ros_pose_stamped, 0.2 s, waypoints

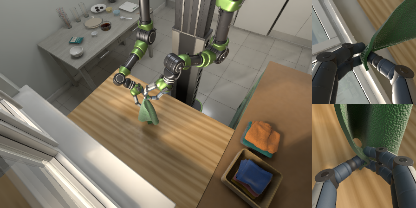R 441 -18 928, 34 74 -58, 93 -35 10, 0, tips 0 -6 143, 12 8 145, -12 7 145. L 473 48 1123, 65 -56 -52, -17 56 -81, 0, tips 0 7 143, 12 -6 145, -12 -5 145. Base. Camera 820 407 1833, -40 -35 -85, -57 82 -7
right_pose: {position: {x: 0.4408, y: -0.0185, z: 0.9275}, orientation: {x: -0.715, y: -0.526, z: -0.402, w: 0.224}}
right_gripper: {position: 0.0000}
right_thumb: {thumb_x: 0.0000, thumb_y: -0.0060, thumb_z: 0.1428}
right_index: {index_x: 0.0115, index_y: 0.0075, index_z: 0.1449}
right_middle: {middle_x: -0.0115, middle_y: 0.0067, middle_z: 0.1446}
left_pose: {position: {x: 0.4730, y: 0.0479, z: 1.1230}, orientation: {x: -0.233, y: 0.840, z: -0.409, w: 0.271}}
left_gripper: {position: 0.0000}
left_thumb: {thumb_x: 0.0000, thumb_y: 0.0071, thumb_z: 0.1426}
left_index: {index_x: 0.0115, index_y: -0.0062, index_z: 0.1454}
left_middle: {middle_x: -0.0115, middle_y: -0.0053, middle_z: 0.1446}
base: {forward: 0.0000, left: 0.0000, turn_left: 0.000}

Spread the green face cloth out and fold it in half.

right_pose: {position: {x: 0.4423, y: -0.0302, z: 0.9379}, orientation: {x: -0.732, y: -0.503, z: -0.411, w: 0.206}}
right_thumb: {thumb_x: 0.0000, thumb_y: 0.0096, thumb_z: 0.1348}
right_index: {index_x: 0.0115, index_y: -0.0055, index_z: 0.1392}
right_middle: {middle_x: -0.0115, middle_y: -0.0054, middle_z: 0.1391}
left_pose: {position: {x: 0.4722, y: 0.0501, z: 1.1275}, orientation: {x: -0.305, y: 0.813, z: -0.419, w: 0.263}}
left_thumb: {thumb_x: 0.0000, thumb_y: -0.0077, thumb_z: 0.1348}
left_index: {index_x: 0.0115, index_y: 0.0081, index_z: 0.1385}
left_middle: {middle_x: -0.0115, middle_y: 0.0069, middle_z: 0.1387}
